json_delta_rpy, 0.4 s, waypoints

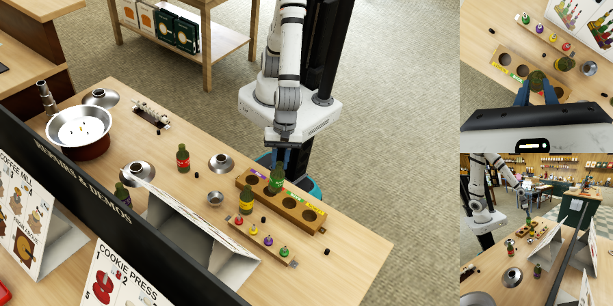R 367 323 201, 21 20 -96, 73 -68 2, 25. Camera 1032 822 1086, -47 -52 -72, -76 66 2

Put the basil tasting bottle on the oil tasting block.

{"arm": {"position": {"x": -10.9, "y": 48.5, "z": -22.7}, "rotation": {"roll": 0.8, "pitch": 0.2, "yaw": 4.9}, "grip": 0.00}}
